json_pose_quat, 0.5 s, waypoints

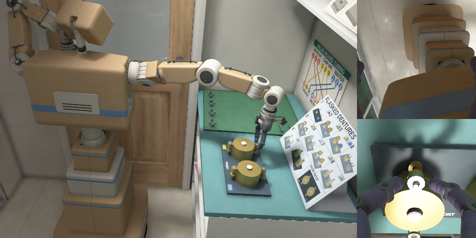R -151 -785 85, -1 8 -100, -100 -3 0, 31, tips 0 -24 146, 0 23 146. L 185 129 172, 0 0 -100, 0 -100 0, 126, tips 0 75 146, 0 -74 147. Base. Camera -1175 -481 895, 82 3 -57, 7 -100 4
{"right": {"position": [-0.151, -0.785, 0.085], "rotation": [0.027, -0.717, 0.696, 0.031], "gripper": 0.031, "thumb": [0.000, -0.024, 0.146], "index": [0.000, 0.023, 0.146]}, "left": {"position": [0.185, 0.129, 0.172], "rotation": [0.001, -1.000, 0.000, 0.001], "gripper": 0.126, "thumb": [0.000, 0.075, 0.146], "index": [0.000, -0.074, 0.147]}, "base": [0.000, 0.000, 0.000]}

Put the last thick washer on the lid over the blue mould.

{"right": {"position": [-0.105, -0.772, 0.125], "rotation": [0.023, -0.680, 0.733, 0.026]}}
